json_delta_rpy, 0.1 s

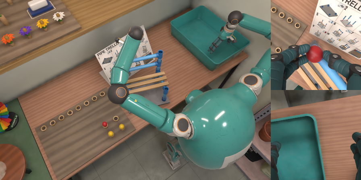R 375 -342 1098, 0 0 -100, 0 100 0, 126, tips 0 -75 146, 12 74 147, -12 74 147. L 524 275 1199, 28 21 -94, 60 -80 0, 22, tips 0 20 145, 12 -18 146, -12 -20 146. Base. Camera -145 527 2093, 44 -20 -88, -47 -88 -3

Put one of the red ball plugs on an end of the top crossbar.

{"left": {"position": {"x": -0.1, "y": 0.5, "z": -1.7}, "grip": 0.06}}
